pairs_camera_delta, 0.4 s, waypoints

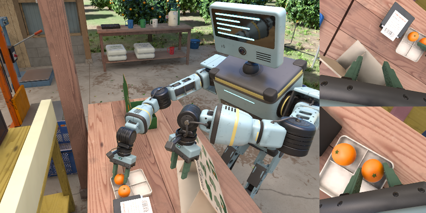R -184 333 1050, -17 97 16, -90 -22 37, 49. L 67 225 800, -14 91 38, -58 -39 72, 50. Base. Camera 835, 0 -87 -48

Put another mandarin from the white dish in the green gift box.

R: position x=+10 y=-72 z=-13 rotation rx=+0.1 ry=+2.1 rz=+0.4 grip=-2 | L: position x=+0 y=+0 z=+0
